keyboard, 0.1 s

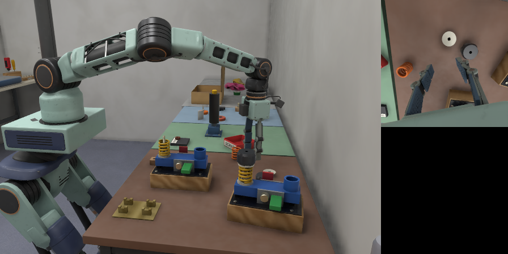R 210 395 1005, -1 100 0, 25 0 -97, 62. Base. Camera 483, 0 29 96, 100 1 0

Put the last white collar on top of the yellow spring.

> f1 w1
